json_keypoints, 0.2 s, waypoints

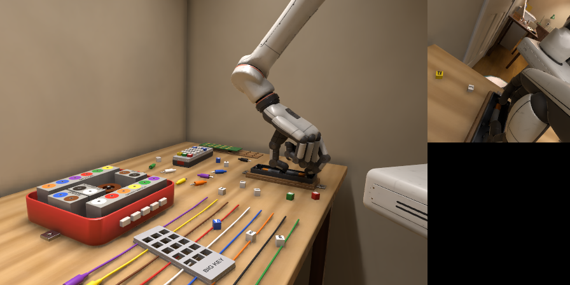R 442 154 25, 3 -4 -100, -75 -66 1, 25, tips 24 34 155, 24 98 156, 9 62 97, -14 59 86, -30 57 78. Base. Camera -252 636 281, 92 -32 -21, -33 -94 3
{"arm": {"points": [438.6, 158.6, 144.8, 458.3, 169.0, 24.8, 425.0, 139.5, 25.0], "thumb": [23.6, 34.2, 155.2], "index": [24.0, 97.8, 156.0], "middle": [9.3, 62.4, 97.4], "ring": [-14.4, 58.5, 86.1], "little": [-30.2, 56.9, 78.2]}, "base": [0.0, 0.0, 0.000]}

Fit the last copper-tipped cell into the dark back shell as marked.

{"arm": {"points": [438.0, 158.5, 147.3, 450.6, 162.6, 27.4, 431.5, 145.7, 27.5], "thumb": [24.7, 43.6, 152.5], "index": [25.0, 91.9, 154.2], "middle": [9.3, 62.3, 95.1], "ring": [-14.1, 59.5, 84.3], "little": [-30.2, 57.8, 76.4]}, "base": [-0.1, -0.1, 0.000]}
